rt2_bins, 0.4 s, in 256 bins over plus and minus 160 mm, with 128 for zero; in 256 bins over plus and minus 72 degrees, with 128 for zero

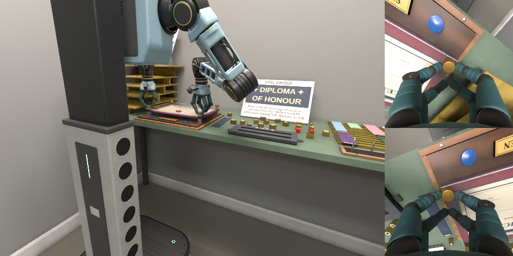R 368 -147 872, 8 -2 -100, 29 96 0, 19, tips 19 -18 132, 19 17 131, -19 7 128, -19 -8 128. L 366 189 872, 7 5 -100, -51 86 0, 19, tips 19 18 132, 19 -18 131, -19 -9 128, -19 9 128. Base. Camera -515 -559 1074, 85 45 -29, 47 -88 2

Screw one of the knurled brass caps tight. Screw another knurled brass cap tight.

0 126 139 128 128 128 209 185 128 123 128 128 134 129 128 138 130 128 119 130 119 133 128 128 128 207 190 128 133 128 128 124 129 128 124 128 128 133 128 128 128 128
